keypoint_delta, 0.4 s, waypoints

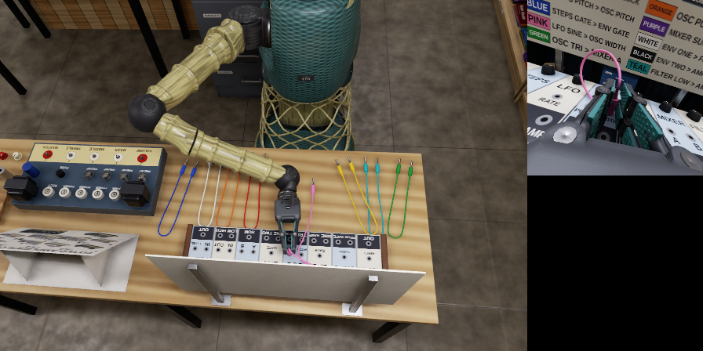R -11 1236 399, 0 6 -100, -100 0 0, 13. Base. Camera 2160, -6 88 46, 100 7 0

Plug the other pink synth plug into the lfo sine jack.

R500494514515503501485503500 B500500500
